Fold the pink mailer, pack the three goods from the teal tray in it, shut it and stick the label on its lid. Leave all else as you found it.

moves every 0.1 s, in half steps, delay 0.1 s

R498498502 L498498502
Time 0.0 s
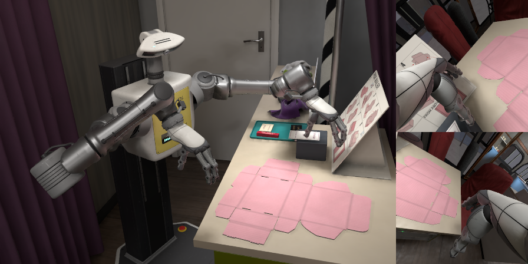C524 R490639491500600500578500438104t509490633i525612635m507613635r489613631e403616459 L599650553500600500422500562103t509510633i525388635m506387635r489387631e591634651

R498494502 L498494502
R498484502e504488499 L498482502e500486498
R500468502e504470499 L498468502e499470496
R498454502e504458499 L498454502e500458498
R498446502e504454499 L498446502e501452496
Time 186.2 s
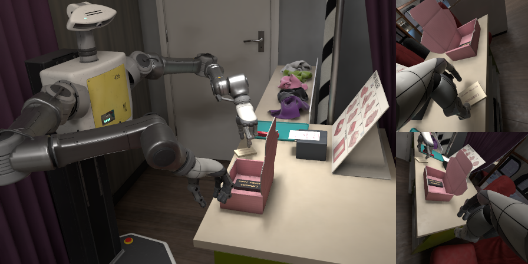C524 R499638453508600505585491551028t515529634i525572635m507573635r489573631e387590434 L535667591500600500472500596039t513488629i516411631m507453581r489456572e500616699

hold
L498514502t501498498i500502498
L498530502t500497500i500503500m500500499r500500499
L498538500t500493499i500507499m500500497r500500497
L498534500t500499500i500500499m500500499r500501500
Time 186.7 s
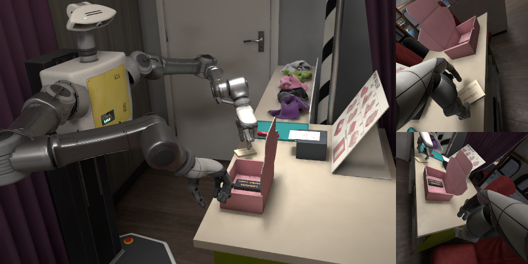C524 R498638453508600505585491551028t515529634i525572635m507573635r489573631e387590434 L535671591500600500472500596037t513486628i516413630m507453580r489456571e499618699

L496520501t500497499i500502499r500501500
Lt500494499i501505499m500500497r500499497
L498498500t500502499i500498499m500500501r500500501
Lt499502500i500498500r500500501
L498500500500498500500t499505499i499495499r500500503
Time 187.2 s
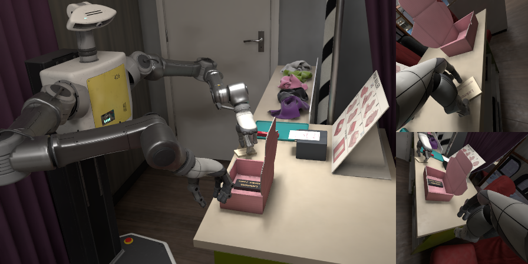C524 R498638453508600505585491551028t515529634i525572635m507573635r489573631e387590434 L535675591500600500472500596028t514480627i517418628m507453577r489456569e499621698

L498504500498494498500r500500501
L498508500493490497500
L498512500494492499500
L496516501
hold
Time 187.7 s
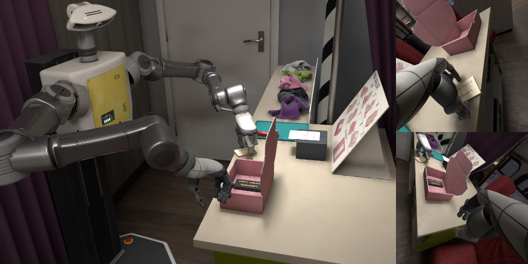C524 R498638453508600505585491551028t515529634i525572635m507573635r489573631e387590434 L535677591501600497467503594036t513485626i516413627m507453580r489457572e497624699

L498504502
Lt500500501
hold
Lt500498499i500502498
L498506502502506500500t501495496i500506496
L498506502504510501500t502492496
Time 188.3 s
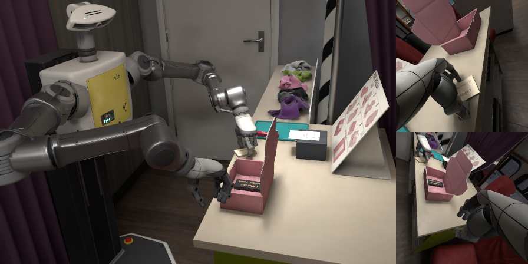C524 R498638453508600505585491551028t515529634i525572635m507573635r489573631e387590434 L535678591501600497468503595035t514485625i516415626m507453580r489457572e497624699

L498506502504508501500t502491498i501505498
L498504500t499501503i500502500
Lt499498503i501505500m500500497r500500497
Lt499497502i501506499
Lt500496500i501507498m500500496r500500497
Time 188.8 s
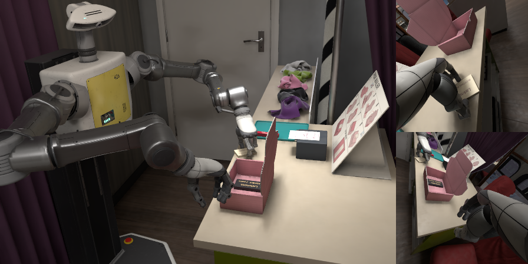C524 R498638453508600505585491551028t515529634i525572635m507573635r489573631e387590434 L535679591500600500472500596030t514481624i516417624m507453578r489457570e498623698

Lt500496500m500500497r500500497
Lt500495499m500500497r500500497
Lt500495500m500500497r500500497
Lt500495500m500500497r500499497
hold
L496504503498498500500t500495501m500500497r500499497
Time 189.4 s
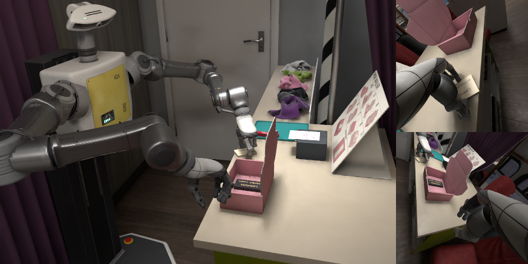C524 R498638453508600505585491551028t515529634i525572635m507573635r489573631e387590434 L535679591500600500472500596030t514481624i516418624m507453573r489456564e498623698

L496504503500484500500
L492504501500470500500t500495500m500499497r500499498
L490504501498462500500
L490504501498460498500
L492502499500460498500t500495500r500499499
